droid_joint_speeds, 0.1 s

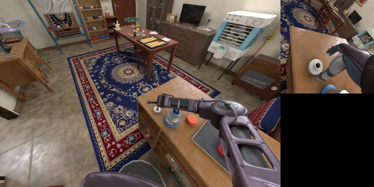R joints 77 12 -114 81 38 -56 92, 557 28 78, 0 0 -100, 100 7 0, 75, tips 13 -4 104, 20 83 105, 5 83 105, -8 34 56, -18 33 50. Torso joints 731. Base. Camera 126 25 670, 63 22 -75, 33 -95 0

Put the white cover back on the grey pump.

[-0.02, -0.01, 0.00, -0.02, -0.01, 0.00, 0.00, 0.07, 0.000, 0.000, 0.000, 0.000, 0.000, 0.000, 0.000, 0.000, 0.000, 0.000, 0.000, 0.000, 0.000, 0.000, 0.000, 0.000, 0.000, 0.000, 0.00]
